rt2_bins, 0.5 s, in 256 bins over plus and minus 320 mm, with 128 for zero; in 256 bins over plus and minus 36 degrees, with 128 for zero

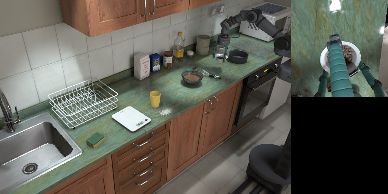R 671 76 1003, 0 0 -100, -84 -54 1, 104. Base. Camera -535 1920 2041, 63 -53 -56, -64 -77 0

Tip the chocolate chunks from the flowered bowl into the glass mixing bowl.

0 131 158 134 135 117 126 76 128 128 128
